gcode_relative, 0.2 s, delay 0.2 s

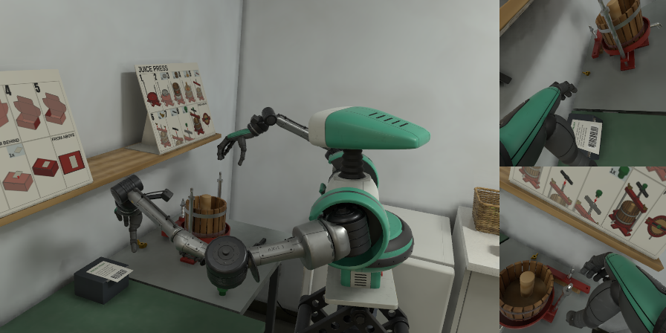R 483 -356 329, 13 22 -97, 98 -16 10, 69, tips 15 5 124, 21 89 125, 4 88 125, -12 89 121, -28 91 109. L 627 139 196, 0 -2 -100, -42 91 -2, 96, tips 15 31 112, 21 -124 112, 4 -125 113, -13 -125 109, -30 -121 89. Base. Camera 93 1195 775, 19 -94 -28, -97 -22 7

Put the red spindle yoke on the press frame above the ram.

T1 G91 G1 X30.5 Y-16.1 Z-39.3 A2.3 B1.0 C0.1 S68.7
